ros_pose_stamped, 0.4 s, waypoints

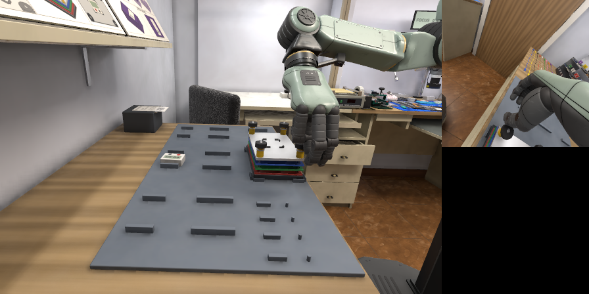R 462 221 97, -1 0 -100, -17 99 0, 34, tips 26 30 148, 31 83 150, 8 84 150, -13 48 80. Base. Camera 570 716 281, 14 -92 -36, -99 -16 3
pose: {position: {x: 0.4618, y: 0.2209, z: 0.0967}, orientation: {x: 0.085, y: -0.996, z: 0.001, w: 0.003}}
gripper: {position: 0.0342}
thumb: {thumb_x: 0.0256, thumb_y: 0.0303, thumb_z: 0.1484}
index: {index_x: 0.0313, index_y: 0.0834, index_z: 0.1501}
middle: {middle_x: 0.0083, middle_y: 0.0838, middle_z: 0.1498}
ring: {ring_x: -0.0133, ring_y: 0.0481, ring_z: 0.0796}
base: {forward: 0.0000, left: 0.0000, turn_left: 0.000}

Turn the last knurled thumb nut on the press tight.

pose: {position: {x: 0.4831, y: 0.1883, z: 0.0961}, orientation: {x: 0.086, y: -0.996, z: -0.001, w: 0.001}}
gripper: {position: 0.0352}
thumb: {thumb_x: 0.0162, thumb_y: 0.0287, thumb_z: 0.1484}
index: {index_x: 0.0313, index_y: 0.0830, index_z: 0.1501}
middle: {middle_x: 0.0083, middle_y: 0.0837, middle_z: 0.1498}
ring: {ring_x: -0.0133, ring_y: 0.0481, ring_z: 0.0797}
